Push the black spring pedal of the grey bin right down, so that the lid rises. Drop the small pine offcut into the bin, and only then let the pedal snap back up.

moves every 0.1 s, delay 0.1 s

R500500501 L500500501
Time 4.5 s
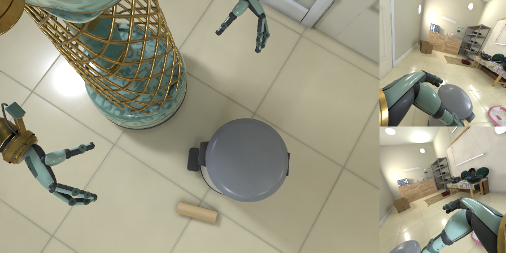C579 R456641259589546505511490401080t513490603i518589604m503590605e412578260 L534656333462551423409493540081t513510603i518411604m503411605e548586372

R500501501 L500501501
R500504501e500505500 L500505501e500505500
R499509501e501510499 L499510501e500510500
R499514501e502515499 L499514501e500515499
R500519501e501519500 L500518501e500518499
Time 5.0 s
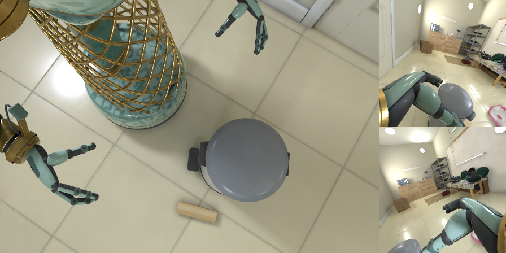C579 R456645259589546505511490401080t513490603i518589604m503590605e412580260 L533659334462551423409493540081t513510603i518411604m503411605e548588372

R500523501e498522502 L500522501e500522500
R500526501e494524505 L500526500e499525500
R500524501e495523504 L500525501e499525500
R500520501e499520501 L500521501e500521500
R500519501e500519500 L500520501e500520499
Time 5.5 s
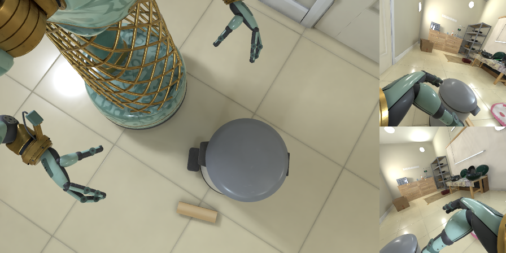C579 R456658259589546505511490401080t513490603i518589604m503590605e410592261 L534672334462551423409493540081t513510603i518411604m503411605e548601372

R500518501e502519499 L500519500e500519499
R499519501e501520499 L500519500e500519500
R500521500e500521500 L500520501e500520500
R500520500e501520499 L500520501e500520500
R500520501e501520499 L499520501e500520499
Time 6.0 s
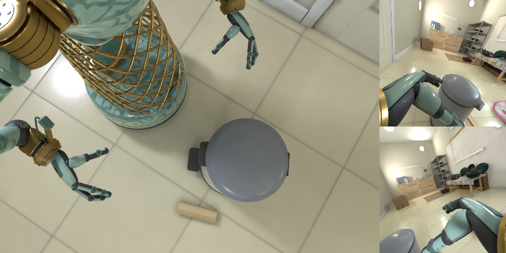C579 R456669259589546505511490401080t513490603i518589604m503590605e410603261 L534683334462551423409493540081t513510603i518411604m503411605e548612372

R500521501e500521500 L499521501e500521499
R500521501e500521500 L500521501e500521500
R499521501e500521500 L500521500e500521500
R499520501e501521500 L500521500e500521500
R500520501e501520499 L500520501e500520500
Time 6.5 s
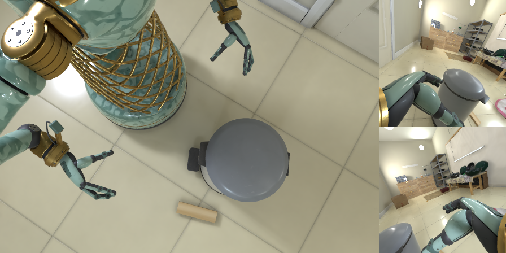C579 R456681259589546505511490401080t513490603i518589604m503590605e409615261 L534695334462551423409493540081t513510603i518411604m503411605e548624372

R500519501e502520499 L500520501e500520500
R500519500e501520499 L500520501e500520499
R500520500e500520500 L500520501e500520499
R500520501e500521500 L500520500e500520500
R500520501e501521500 L500520500e500520500
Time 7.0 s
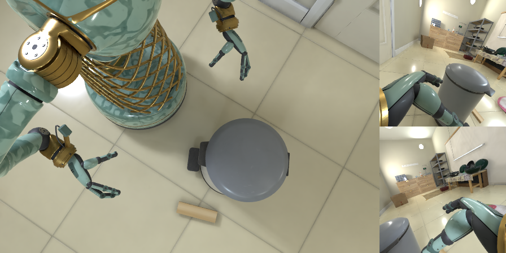C579 R456692259589546505511490401080t513490603i518589604m503590605e410627261 L534706334462551423409493540081t513510603i518411604m503411605e548635372

R500519501e502520499 L500520501e500520500
R500516501e505518496 L499517501e501517500
R500512500e508515494 L499512501e501513499
R500508500e505509496 L500507500e501508499
L500503500
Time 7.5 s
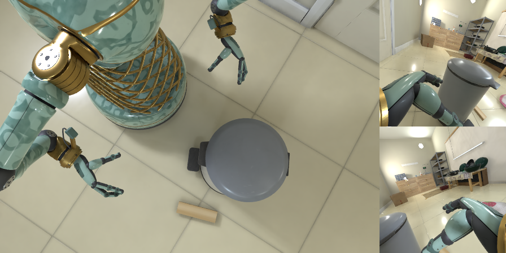C579 R456701259589546505511490401080t513490603i518589604m503590605e412637260 L533715334462551423409493540081t513510603i518411604m503411605e548645372

hold
L500501501
hold
hold
hold
R499503501e500503500 L500503501
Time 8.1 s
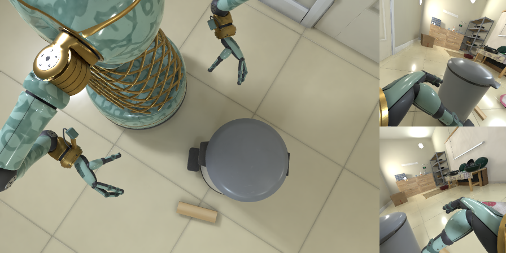C579 R456701259589546505511490401080t513490603i518589604m503590605e412638259 L534715334462551423409493540081t513510603i518411604m503411605e548645372

R499507501e500508500 L500508501e500508500
R500512501e500512500 L500513500e500513500
R500516501e500517500 L500517500e500517500
R500521500e499520501 L500520501e500520499
R500524500e495523504 L500524501e499524499
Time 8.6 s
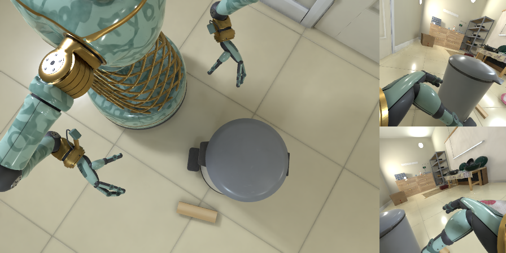C579 R456709259589546505511490401080t513490603i518589604m503590605e411645260 L534723334462551423409493540081t513510603i518411604m503411605e548653372

R500525501e493523505 L500525500e499525500
R500522501e497521502 L499522500e499522500
R500519500e500519500 L499520501e500520500
R500518500e501518499 L500518500e500518500
R499519501e500519500 L500519500e500519500
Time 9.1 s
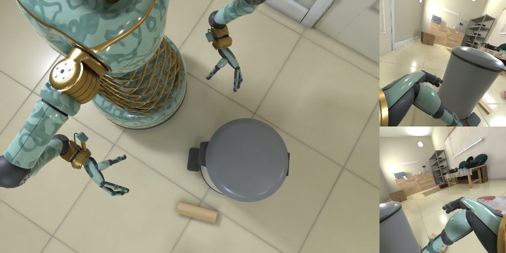C579 R456720259589546505511490401080t513490603i518589604m503590605e410655261 L533735334462551423409493540081t513510603i518411604m503411605e548663372

R500518501e501519499 L500519501e500519500
R500519500e500520500 L500520501e500520499
R500519500e500520500 L500519500e500519499
R500518501e501519499 L500518500e500518500
R500520501e500520500 L500520500e500520500
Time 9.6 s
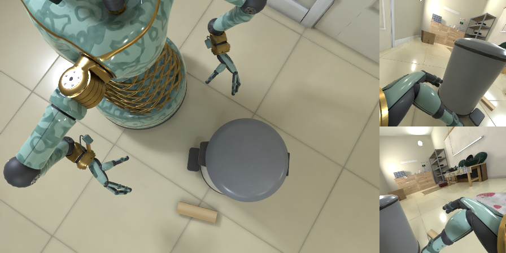C579 R456732259589546505511490401080t513490603i518589604m503590605e410668261 L534746334462551423409493540081t513510603i518411604m503411605e548676372

R500521500e499521501 L500522500e500522500
R500519500e501520499 L500520500e500520500
R499519501e501520499 L500519501e500519500
R500520501e500520500 L500520501e500520500
R500519500e500520500 L500520500e500520500
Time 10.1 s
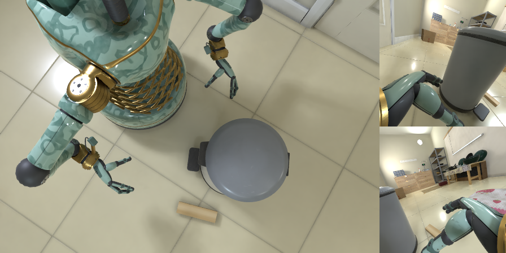C579 R456743259589546505511490401080t513490603i518589604m503590605e410679261 L534758334462551423409493540081t513510603i518411604m503411605e548688372

R500519500e501519499 L500519500e500519500
R500520500e499521500 L500520500e500520500
R500520500e500520500 L500520500e500520499
R500520501e500520500 L500520501e500520499
R500520501e501520499 L500520501e500520500
